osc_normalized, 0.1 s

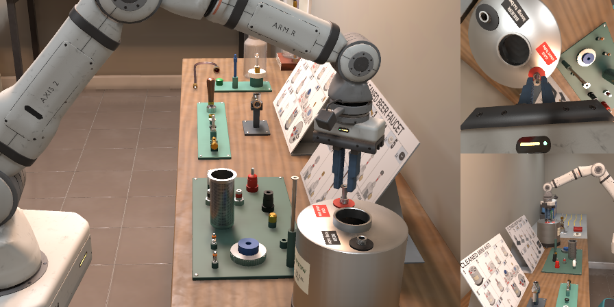R 647 131 1033, 1 0 -100, -91 42 -1, 13. Camera 546 -947 1556, -8 91 -40, 100 10 1

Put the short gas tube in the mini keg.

[0.000, 0.001, -0.014, 0.000, 0.000, 0.000, 0.83]
